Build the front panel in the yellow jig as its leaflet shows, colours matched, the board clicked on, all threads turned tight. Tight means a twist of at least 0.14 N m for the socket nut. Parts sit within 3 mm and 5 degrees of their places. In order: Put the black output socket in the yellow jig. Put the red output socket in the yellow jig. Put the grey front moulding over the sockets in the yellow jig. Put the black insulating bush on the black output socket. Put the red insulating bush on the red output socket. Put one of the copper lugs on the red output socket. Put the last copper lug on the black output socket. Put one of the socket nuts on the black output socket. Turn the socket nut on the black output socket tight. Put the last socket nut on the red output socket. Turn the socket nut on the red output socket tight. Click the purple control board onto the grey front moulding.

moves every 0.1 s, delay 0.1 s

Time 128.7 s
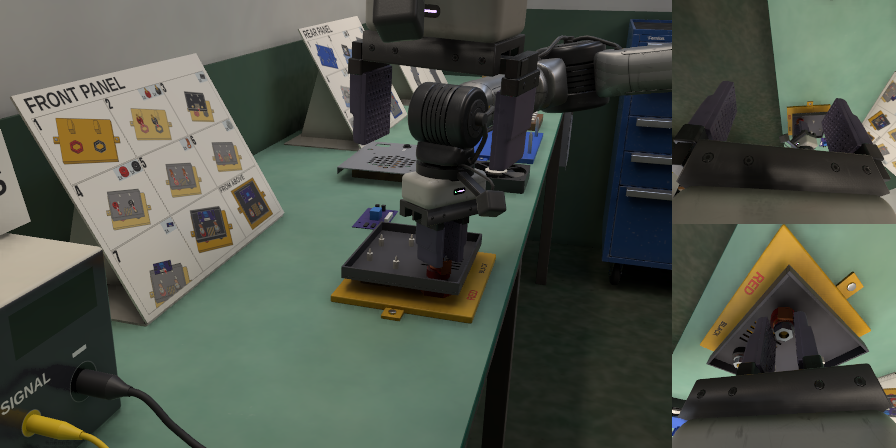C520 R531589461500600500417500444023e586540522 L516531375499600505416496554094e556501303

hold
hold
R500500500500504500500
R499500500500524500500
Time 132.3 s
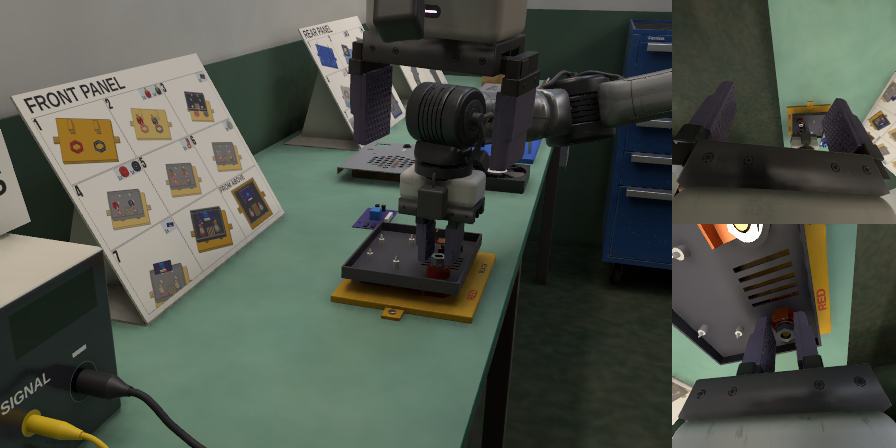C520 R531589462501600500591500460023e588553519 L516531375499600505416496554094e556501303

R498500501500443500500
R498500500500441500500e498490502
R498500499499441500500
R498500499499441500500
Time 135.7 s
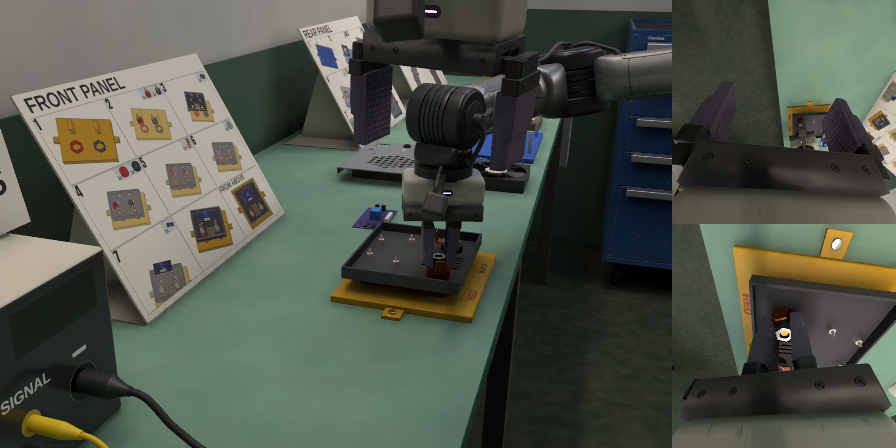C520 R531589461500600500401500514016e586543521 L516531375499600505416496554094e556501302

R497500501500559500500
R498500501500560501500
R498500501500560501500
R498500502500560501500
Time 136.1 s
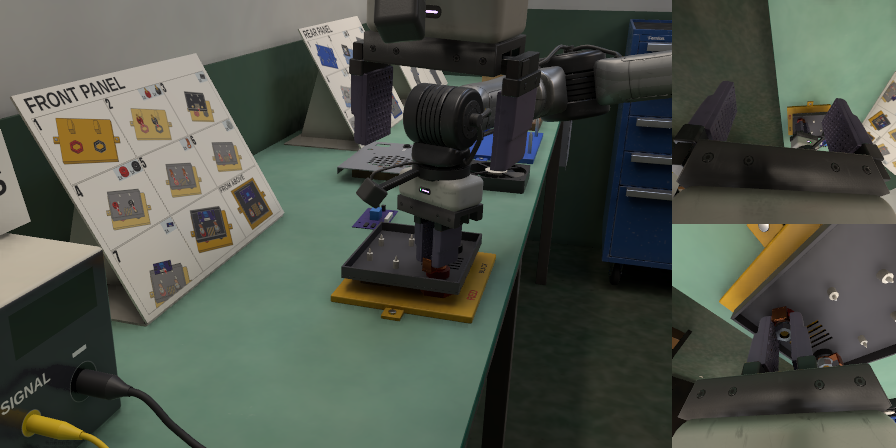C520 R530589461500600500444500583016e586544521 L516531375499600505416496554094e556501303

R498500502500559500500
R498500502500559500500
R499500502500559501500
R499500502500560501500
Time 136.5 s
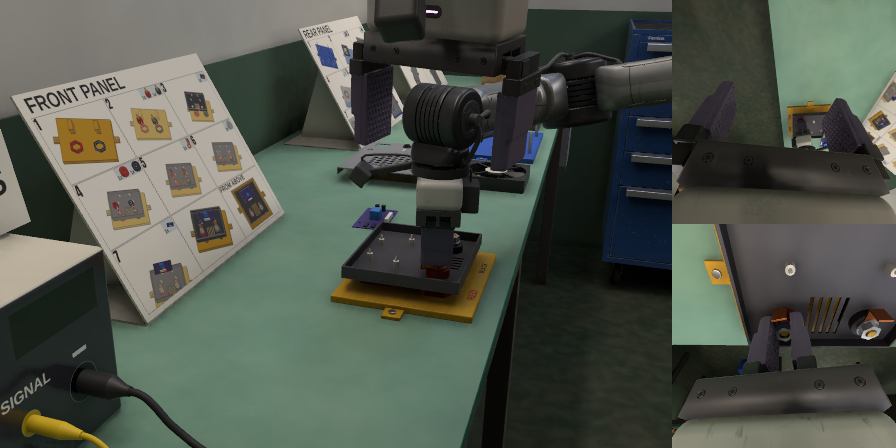C520 R530589462501600500524500597016e587547520 L516531375499600505416496554094e556501302

R500500502500560501500
R500500502500560500500
R500500502501559500500e502504500
R501500501501559500500
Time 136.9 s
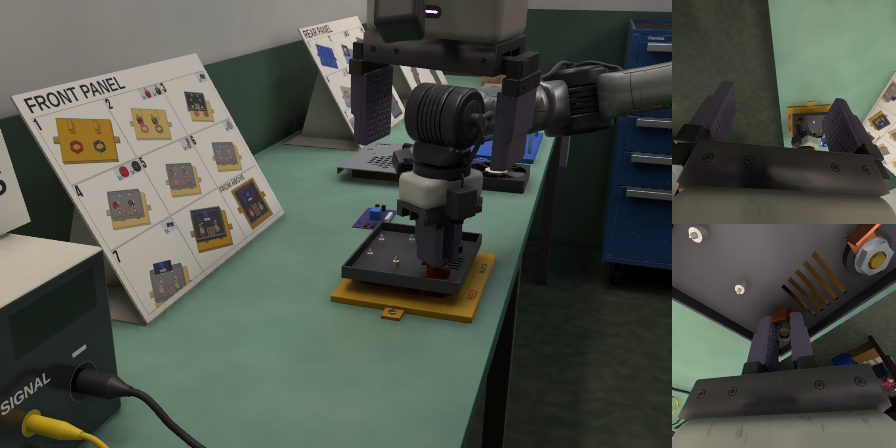C520 R531589462500600500588500547016e588550520 L516531375499600505416496554094e556501302

R501500501501560501500
R501500501500556501500
R500500501500536500500
R499500501500515500500
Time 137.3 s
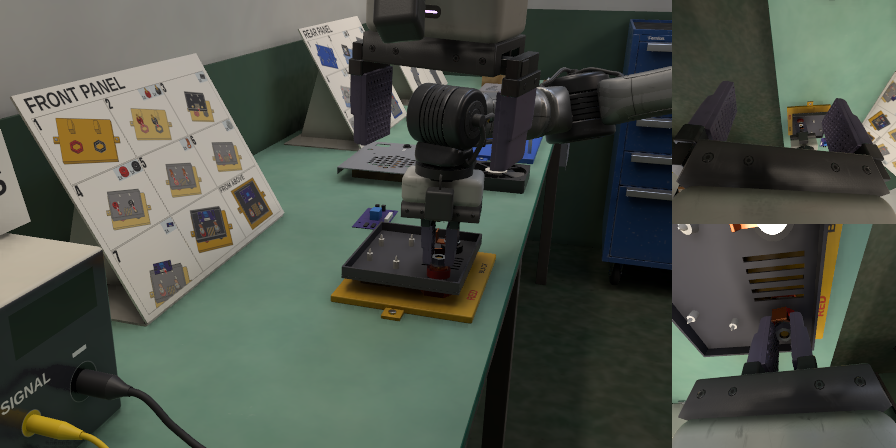C520 R531589462500600500592500461016e589553519 L516532375499600505416496554094e556501302

R499500501
hold
R499500501500499501510
R499500501500499501507
hold
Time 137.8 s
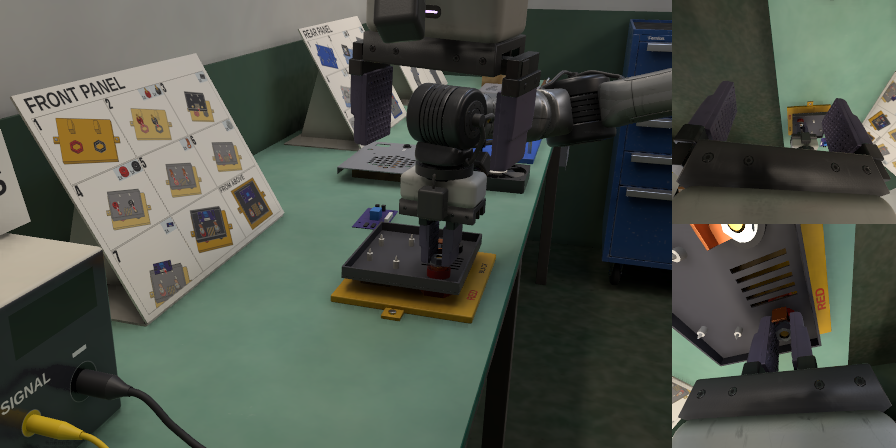C520 R531589462500600500590500455016e589553519 L516531375499600505416496554094e556501302

R499500501501500500500
hold
hold
R501500500500496500500
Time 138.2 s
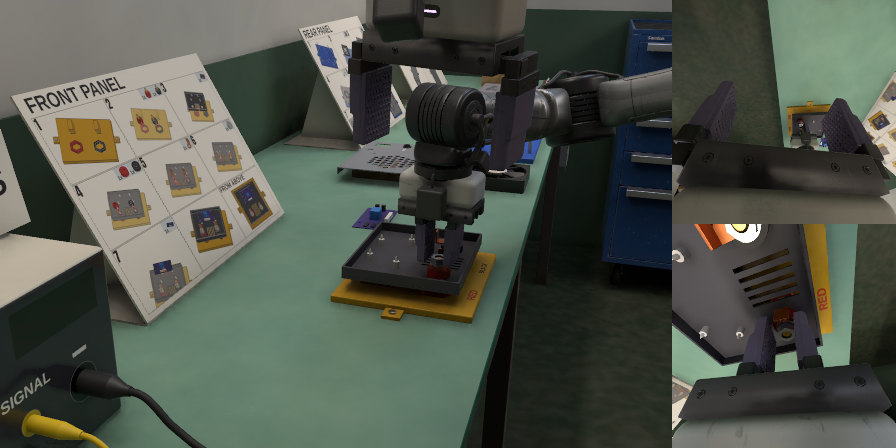C520 R531589462500600501589500455023e589553519 L516531375499600505416496554094e556501302

R500500500500476500500
R498500501500455500500
R497500501500443500500
R498500500500441500500
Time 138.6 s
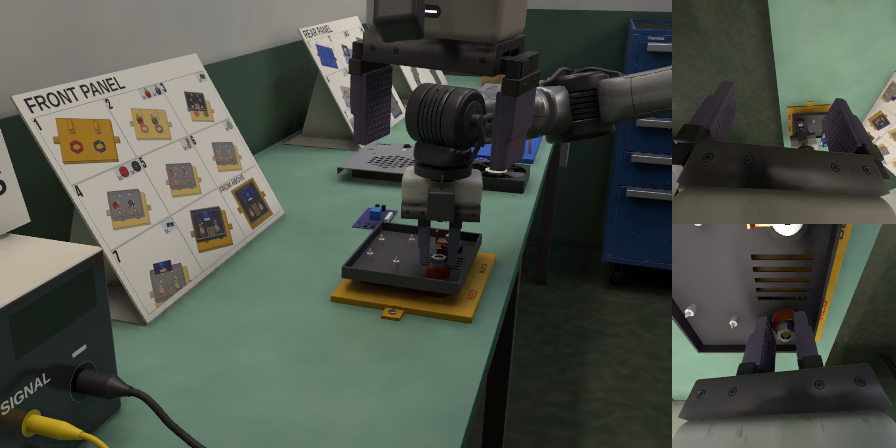C520 R530589463500600501600500505023e588551520 L516531375499600505416496554094e556501302

R499500499500441500500
R499500499499441500500
R498500499499441500500
R498500498500440500500e497491501
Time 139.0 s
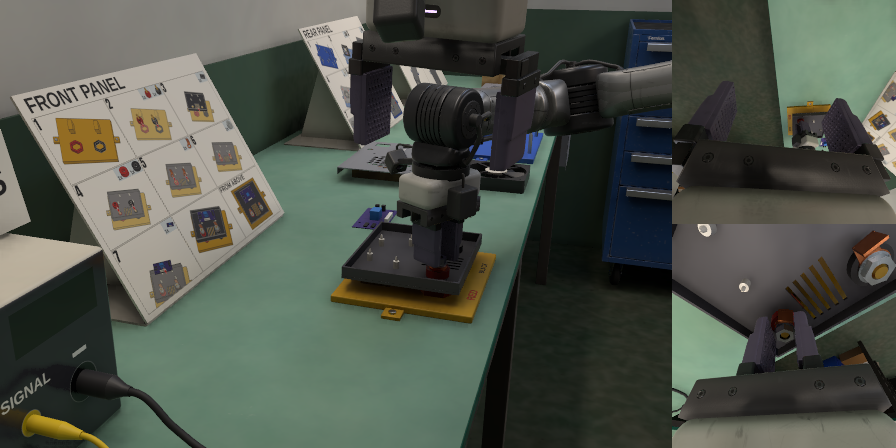C520 R530589462500600500571500571023e588549520 L516531375499600505416496554094e556501302

R499500498500440501500
R500500498500441500500
R500500498500441500500
R500500497500441500500
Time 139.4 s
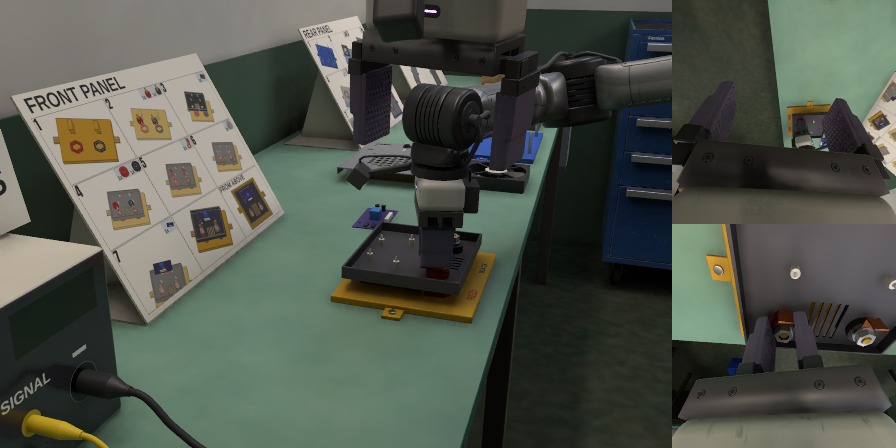C520 R530589462500600500495500600023e587546520 L516531375499600505416496554094e556501303

R501500498500440500500
R501499498500440500500
R502500499500441500500
R502500499500441500500
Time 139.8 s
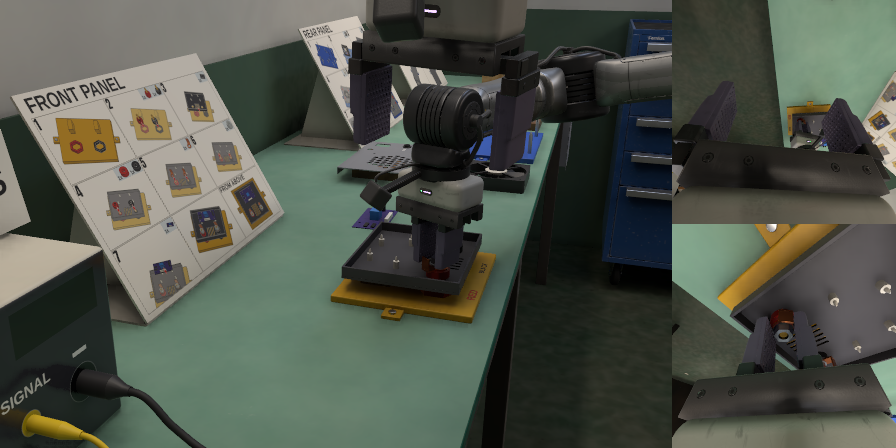C520 R530589461500600500422500563023e586544520 L516531375499600505416496554094e556501303

R502500499500441500500
R502500500500441500500e499493501
R502500500500441499500
R502500501500444499500
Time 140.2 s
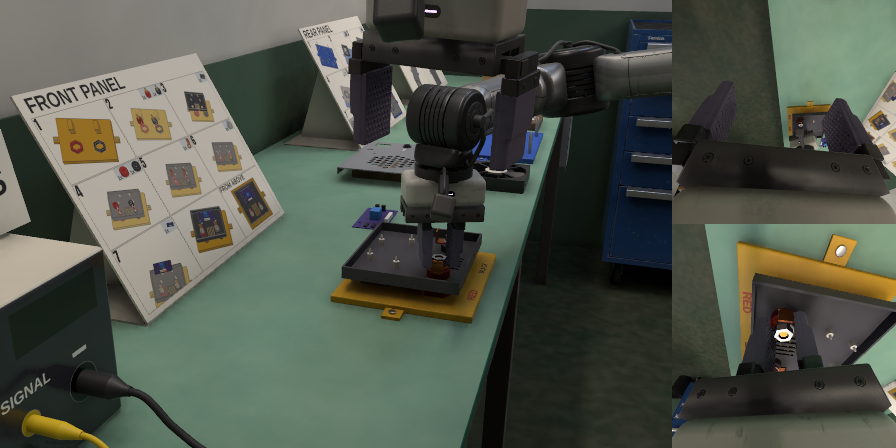C520 R531589460500600500401500484023e586542521 L516531375499600505416496554094e556501303

R501500501500464500500
R501500500500485500500
R500500500
R500500500500500500486
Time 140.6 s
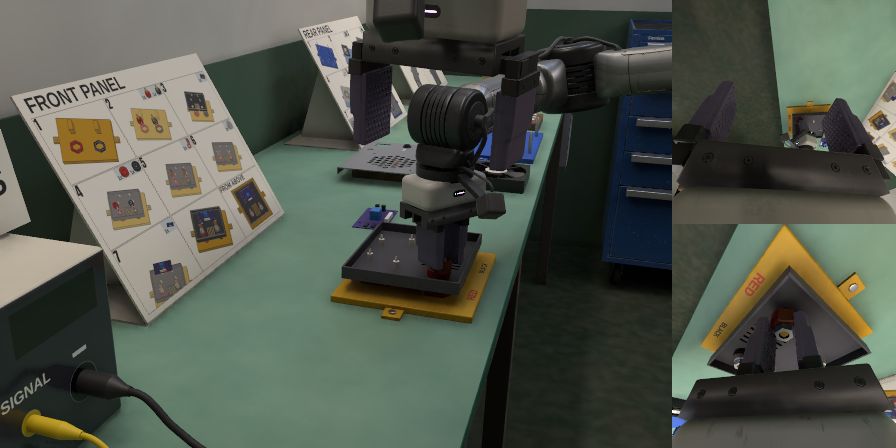C520 R531589461501600500417501444023e586541521 L516531375499600505416496554094e556501303

hold
hold
hold
hold
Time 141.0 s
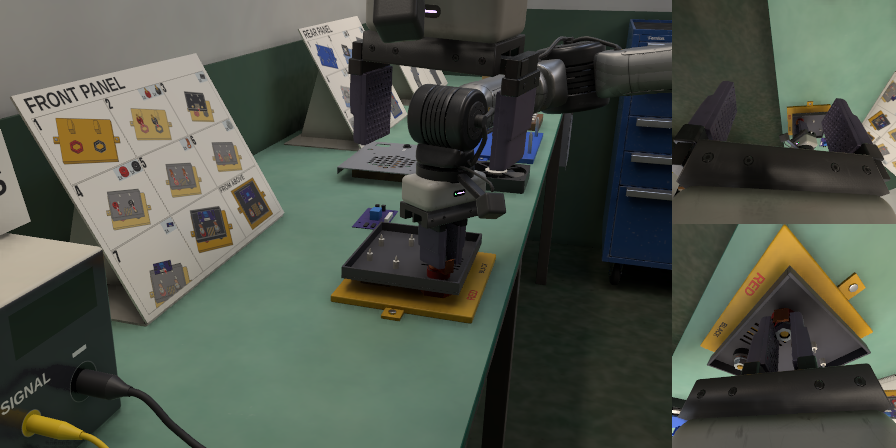C520 R531589461500600500417500444016e586541521 L516531375499600505416496554094e556501303

hold
R500500500500504500500
R499500500500523500500
R498500499500545500500
R498500500500557500500
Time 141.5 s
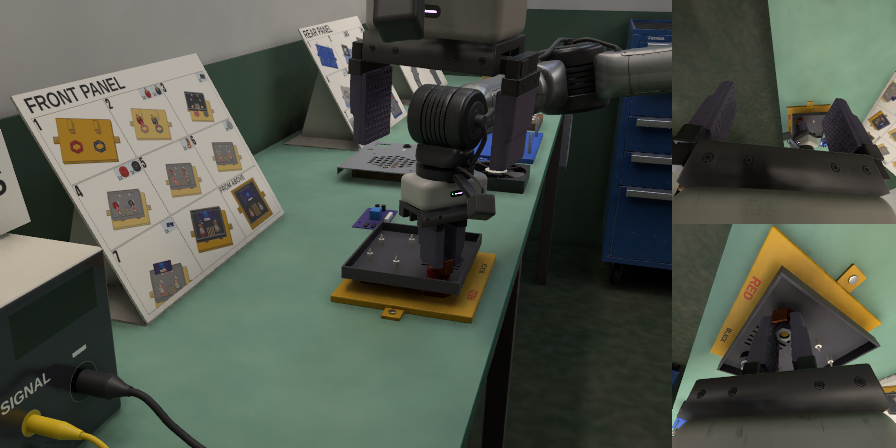C520 R531589461500600500407500463016e586541521 L516531375499600505416496554094e556501302

R497500500500559500500e499501499
R497500500500559500500
R497500501500559500500
R497500501500559501500
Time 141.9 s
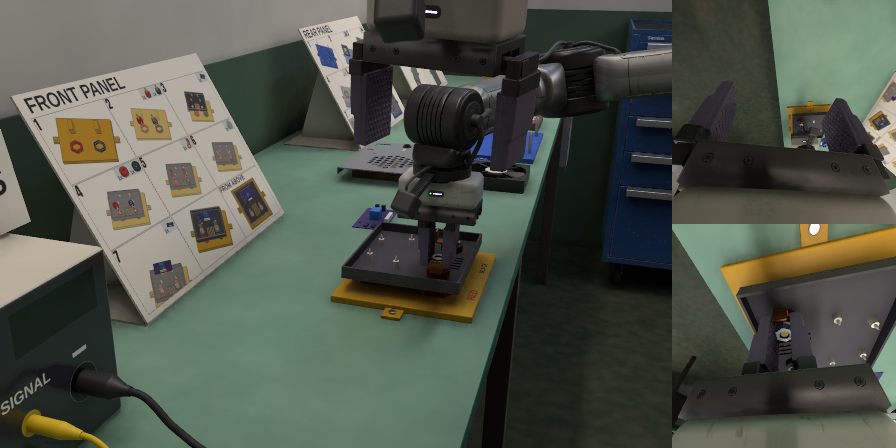C520 R530589461501600500410501544016e586542521 L516532375499600505416496554094e556501302

R498500501500560501500
R498500502500560501500
R498500502500559500500
R498500502500559500500
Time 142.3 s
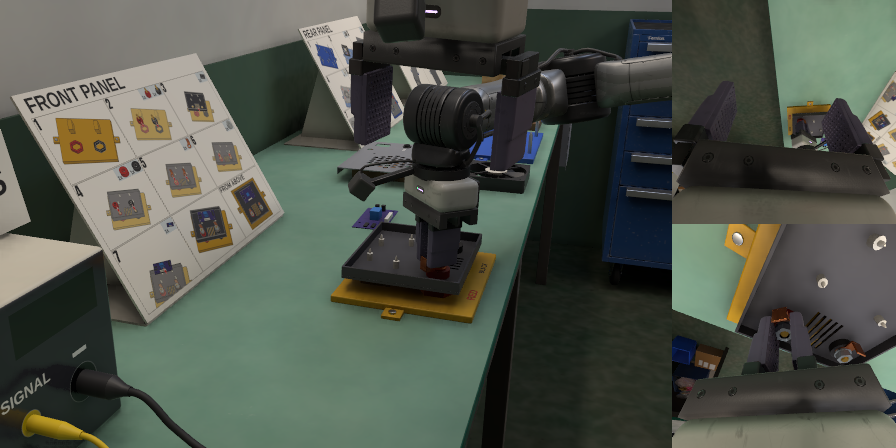C520 R530589461500600499472501596016e586545521 L516531375499600505416496554094e556501303

R499500502500560500500
R499500502500560501500
R499500502501559501500
R500500502501559500500
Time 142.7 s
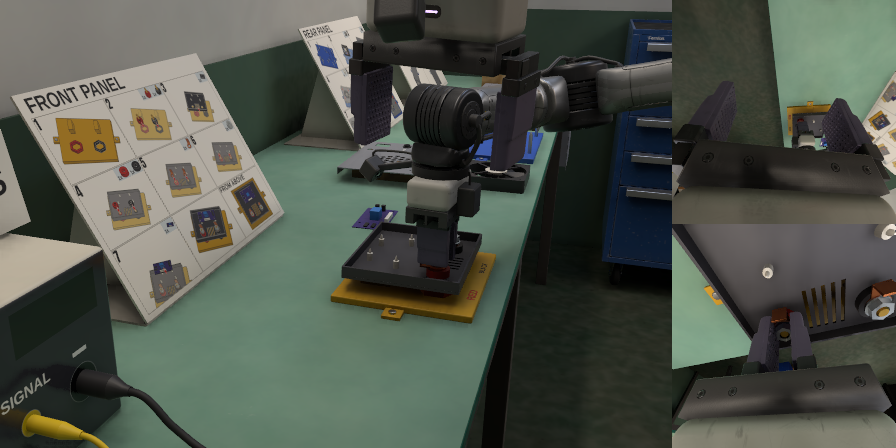C520 R530590462500600499553501585016e587548520 L516531375499600505416496554094e556501303

R500500502500560500500e502504500
R500500502500560501500
R501500502500559501500
R501500501501559500500
